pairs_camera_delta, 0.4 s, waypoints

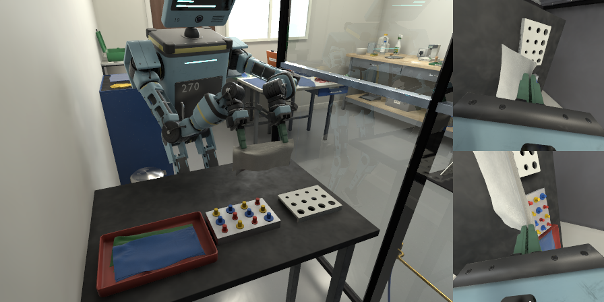R 62 -19 981, 17 98 -14, 21 -17 -96, 2. L 224 -42 1022, 17 98 -13, 22 -17 -96, 2. Base. Camera 629, -2 -89 -45

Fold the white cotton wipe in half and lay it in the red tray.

R: position x=-1 y=+1 z=+0 rotation rx=+0.2 ry=+0.1 rz=+0.4 grip=+1 | L: position x=+1 y=+1 z=+0 rotation rx=+0.5 ry=-0.4 rz=-0.2 grip=+2 | base forward=+50 left=-11 turn_left=-11.1
